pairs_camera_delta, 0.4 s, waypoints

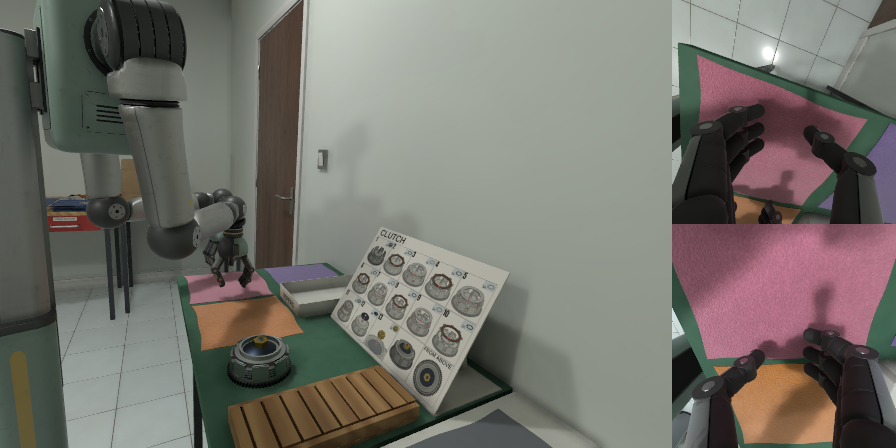R -328 181 1082, -7 98 19, 89 -2 46, 44, tips 0 -32 145, 23 30 146, 0 30 147, -23 30 146. L -412 143 1240, -6 98 19, 73 -9 68, 45, tips 0 32 145, 23 -30 147, 0 -30 146, -23 -31 147. Base. Camera 458, 7 -98 -19

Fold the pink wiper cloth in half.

R: position x=-1 y=+21 z=+5 rotation rx=+0.1 ry=+0.0 rz=+0.0 grip=+1 thumb thumb_x=+0 thumb_y=+0 thumb_z=+0 index index_x=+0 index_y=+0 index_z=+0 middle middle_x=+0 middle_y=+1 middle_z=+0 ring ring_x=+0 ring_y=+0 ring_z=+0 | L: position x=-1 y=+21 z=+5 rotation rx=+0.0 ry=+0.1 rz=+0.0 grip=+1 thumb thumb_x=+0 thumb_y=+0 thumb_z=+0 index index_x=+0 index_y=+0 index_z=+0 middle middle_x=+0 middle_y=+0 middle_z=+0 ring ring_x=+0 ring_y=+0 ring_z=+0 | base forward=+0 left=+0 turn_left=+0.0
